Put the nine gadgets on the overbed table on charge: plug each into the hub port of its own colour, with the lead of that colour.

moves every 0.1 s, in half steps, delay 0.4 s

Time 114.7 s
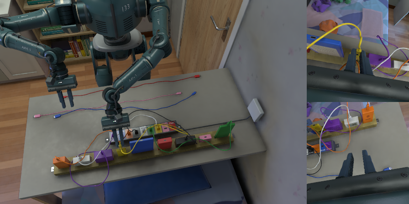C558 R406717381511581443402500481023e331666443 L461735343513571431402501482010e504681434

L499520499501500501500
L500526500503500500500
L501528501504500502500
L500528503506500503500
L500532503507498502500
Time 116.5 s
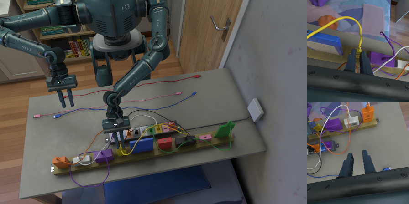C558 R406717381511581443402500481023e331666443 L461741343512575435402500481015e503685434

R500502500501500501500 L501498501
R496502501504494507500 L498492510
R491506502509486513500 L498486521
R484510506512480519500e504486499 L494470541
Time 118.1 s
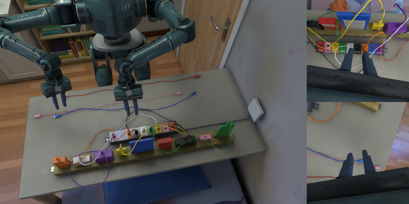C558 R393726386494594465426472438023e332665443 L477721375512590458401513499023e531666442

R474526510514474525500e506512489 L592516565533518489500
R474528510513474526500e509512486 L592518565533518489500
R477530510513474526500e511508485 L590522564535520488500
R480530510514474525500e512510484 L590526564533520486500
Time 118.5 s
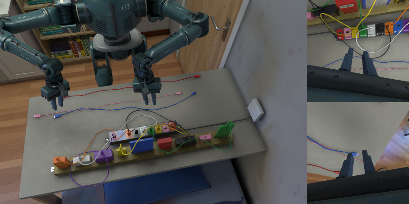C558 R387732389482595473446468422023e333665441 L496723390515597479403519517023e545665450

R480530510514474525500e508522485 L590528564532518487500
R480532510514474525500 L588532561532516487500
R481534509514474525500 L585538561533518489500
R484534506514474525500 L582546558533518489500
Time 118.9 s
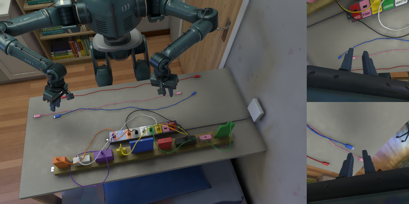C558 R381738391469592478470468410023e335667438 L516727404522598500409520536023e556666458

R487534506513474526500e522516477 L578554556532518487500
R490534504513474526500e522526477 L564562547532518487500
R494532503514474525500 L551566538532518487500
R496526501514474525500 L534562523532518487500
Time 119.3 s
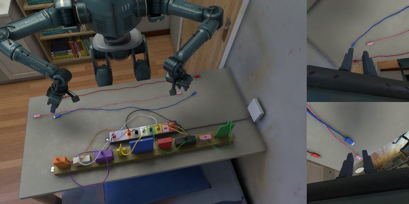C558 R377745394456588480494475403023e338670435 L535734418531593520417517553023e563670465

R499520501513474523500 L518552514530518489500
R500514500510478520500 L505538506526516490500
R500508500509484516500 L501524501520512492500e472514466
R500504500505490509500 L500512500512508495500e483504481
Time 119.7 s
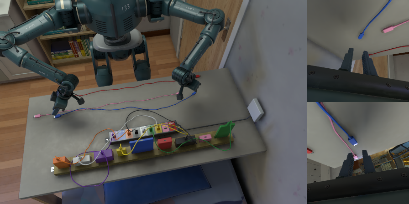C558 R375753395444580479517486402023e343674430 L549747428543583536426509567023e565676467

Le493502493
hold
hold
R501512499 L503512500
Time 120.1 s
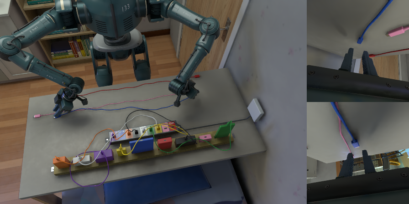C558 R374756395435572475534499406023e349675425 L552756430553571546435500576023e560681460

R501524499 L503524500
R500528500 L500528500500502500500
R500522500500502500500 L499522499
R500516500 L500516500499502501500
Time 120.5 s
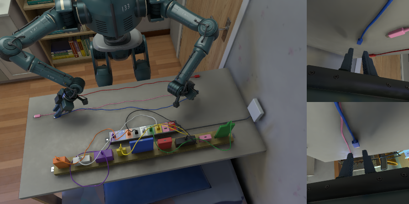C558 R374756395435572475536500407023e349675425 L552756430555570546436499577023e559681459

R500510500 L500510500
L500504500500502500500
hold
hold
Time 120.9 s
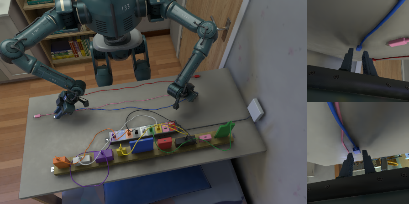C558 R374761395435572475535500406023e351678424 L552761430555570546436499577023e558684458

R500502500500500500477 L500500500500500500477
R500504500
hold
hold
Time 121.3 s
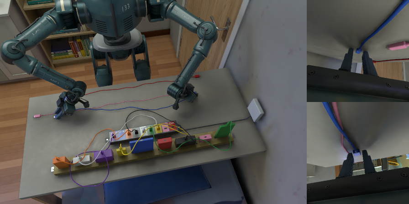C558 R374762395435572475535500406023e351679424 L552762430555570545437499578023e558685458

hold
hold
R501494501 L499490501
R503478503 L497476503
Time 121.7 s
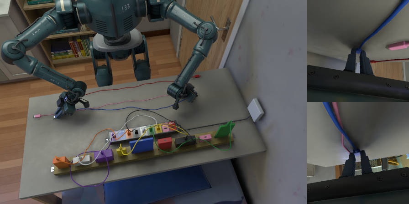C558 R374762395434571476535500406014e352679423 L552762430555570545437499578011e558685458

R504452504496506493500 L496452504494496503500
R505430506492512485500 L495430507486492505500e527456532
R508412509490518480500 L494410505480488508500e533444545
R510402508487522477500 L491400505477486510500e533448551
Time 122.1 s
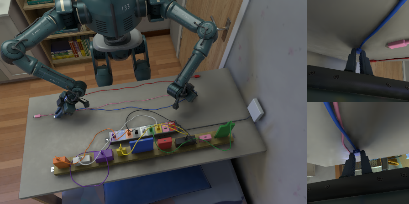C558 R375761395434571475535500406014e351679424 L552761430555570545438499578010e559684458

R511398503486524475500 L492398500474484510500e526446549
R514398498484524474500 L492398494474484510500e516442545
R517400492486524475500 L492398488474486510500e511448542
R521402484487524474500 L491400481476486509500e504450534
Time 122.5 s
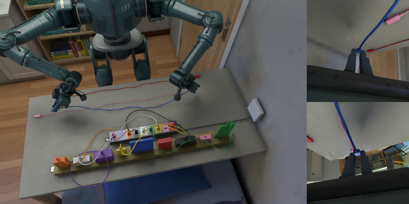C558 R376745396441578477525490404014e345672429 L551745431549578539432505574010e564676465

R525404474487524474500 L492404467476484509500e495448521
R530412465486524475500 L491410454474484510500e490458509
R538426449484524474500 L492424437473486509500e485470495
R543442437484524474500 L494440422473486509500e480480481
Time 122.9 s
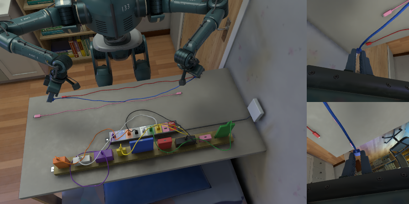C558 R380723395453585477504477403014e338665437 L549722430539588527424514564010e568664475

R546462426484522474500 L496460406474486510500e475486469
R549480417486522475500 L496480401474486510500e472494460
R555492415484522474500 L491488398473486509500e471500459
R562496419484522474500 L486490399473486509500e468502459
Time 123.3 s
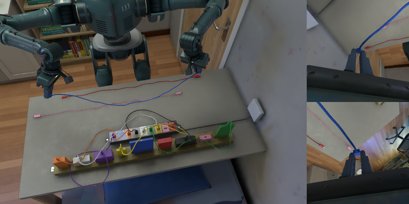C558 R387704386467591476480468407014e339659437 L547704418530594513416520551010e566655477

R571494427483524475500 L479486406471486510500e468500462
R582494436483524475500 L469482415471486510500e472508463
R590496451484522474500 L458476430473486509500e476504473
R597496464484522474500 L449474447473486509500
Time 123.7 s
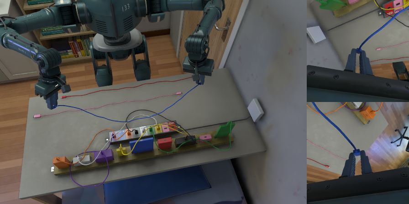C558 R399700369480593470458465416014e348657431 L545699397522597498410522537010e560653469

R601498481484522474500 L439468463471486510500
R605502497483522472500e546498485 L432466475473486511500
R602516505483524472500e543498488 L430462482474486510500
R597530509484524474500 L426462484474486510500
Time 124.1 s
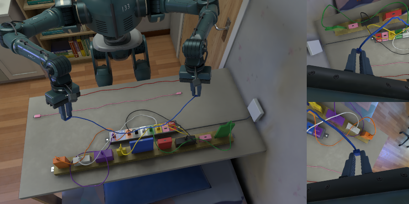C558 R417698357492593463438466429014e361657424 L538695380517597480405521522010e553654461

R584552515484522474500 L429466484474486510500
R571570519484522474500 L438468486473486509500e489480502
R554586524486522472500 L445470487471486510500e491480505
R540592526486522472500 L452476489473486511500
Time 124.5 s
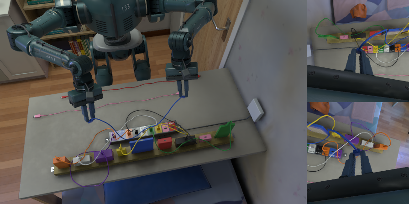C558 R439700356502588453420473446014e372657420 L523687374513592462402517508010e551651460

R530598524486524472500 L459480491474486510500
R526598520486524472500e511554488 L465482491474486510500
R520594517487520477500e515554489 L471486492478488509500
R515584513490514483500e519556491 L476488495483490508500
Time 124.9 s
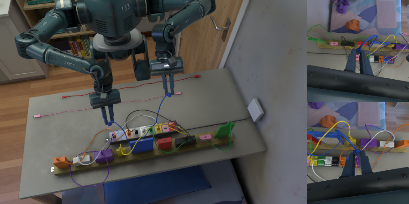C558 R453717360510581442408485463014e377663417 L510680371512583445401510494010e548647460

R510570508493508490500e512544495 L483490496490494504500
R505556506 L487494498
R503538503 L493496498
R500522500
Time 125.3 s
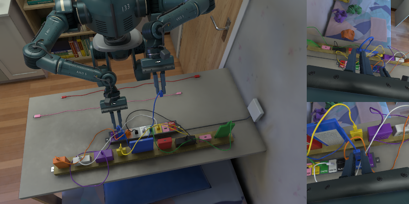C558 R458737365514573433402499479014e379674414 L503677369513573433401502483010e547646461

hold
R500502500 L500500500
R500500500
hold
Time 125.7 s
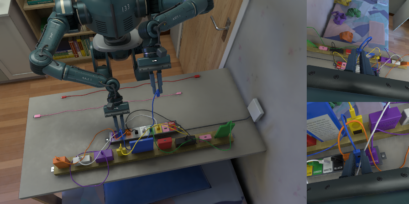C558 R459748366514571431402502481014e382682414 L500676369513571431402500482010e545645460

R500502500
R500506500
R500512500
R500520500501502499500
R500526500
R500528500503500500500
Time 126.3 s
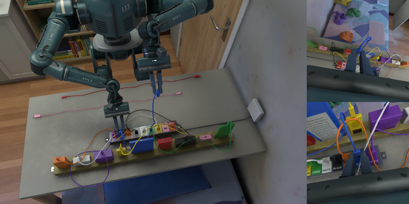C558 R459749366514571431402502481014e382683414 L500676369513571431402500482010e545645460

R500530503504500502500
R500532503507500502500
R498536504
R498540504510500502500
